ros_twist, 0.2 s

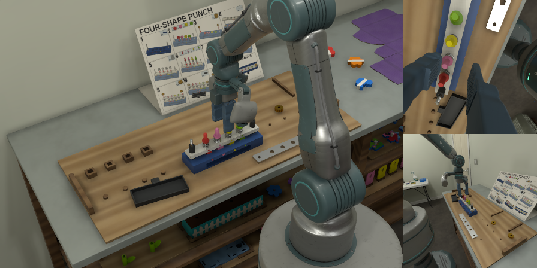R 448 -70 146, -5 1 -100, -99 17 5, 43. Base. Camera -482 761 1174, 60 -47 -65, -64 -77 -4

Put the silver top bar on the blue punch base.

twist: {linear: {x: -0.131, y: -0.255, z: -0.019}, angular: {x: 0.02, y: 0.08, z: 0.00}}
gripper: {position: 0.043}
cmd_vel: {linear: {x: 0.000, y: 0.000}, angular: {z: 0.00}}
